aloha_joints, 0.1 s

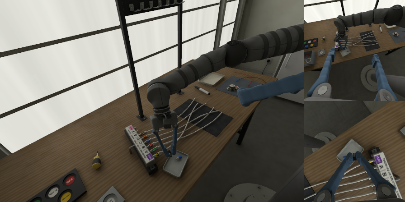R joints 80 -1 -96 38 -93 88 -112, 622 78 74, -18 37 -91, 86 51 3, 10. L joints 68 54 -27 142 -123 109 -14, 403 139 413, 47 -54 -70, -82 -55 -13, 124. Camera 562 420 584, 24 -77 -59, -97 -22 -11
[1.180, 0.947, -0.473, 2.472, -2.153, 1.895, -0.236, 1.00, 1.393, -0.026, -1.676, 0.664, -1.619, 1.533, -1.961, 0.08]

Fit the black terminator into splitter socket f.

[1.182, 0.946, -0.475, 2.472, -2.155, 1.897, -0.235, 1.00, 1.406, 0.043, -1.653, 0.731, -1.626, 1.473, -1.789, 0.00]
